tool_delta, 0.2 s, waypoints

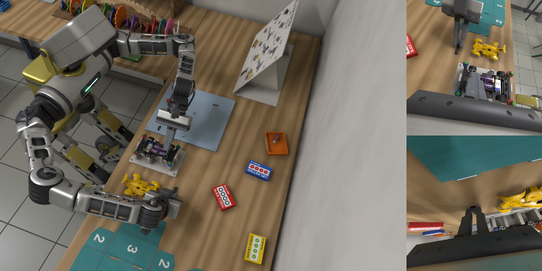R -52 1016 468, 23 74 63, -94 1 34, 11. L -74 948 620, -23 72 -65, -95 0 33, 0. Base. Camera 1034, 4 82 58, 100 -5 0

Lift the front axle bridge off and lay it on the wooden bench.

R501500501500500500489 L500500500500500500500 B500500500
